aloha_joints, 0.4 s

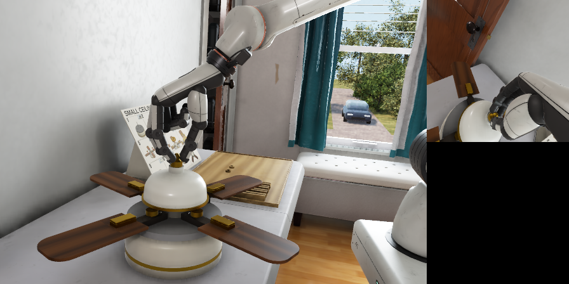R joints 9 -6 120 7 35 -34, 579 -25 226, 0 1 -100, 100 8 0, 6, tips 18 53 176, 33 78 176, 9 83 178, -14 58 85, -30 57 77. Torso joints 417. Base. Camera 436 722 432, 9 -97 -23, -99 -10 5
[0.150, -0.099, 2.099, 0.130, 0.615, -0.592, 0.04, 0.018, 0.053, 0.176, 0.033, 0.078, 0.176, 0.009, 0.083, 0.178, -0.014, 0.058, 0.085, -0.030, 0.057, 0.077, 0.417, 0.000, 0.000, 0.000]

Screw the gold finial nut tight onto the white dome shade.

[0.037, -0.112, 2.129, -0.390, 0.593, 0.215, 0.00, 0.026, 0.077, 0.168, 0.032, 0.074, 0.175, 0.008, 0.066, 0.171, -0.014, 0.060, 0.084, -0.030, 0.058, 0.076, 0.416, 0.000, 0.000, 0.000]
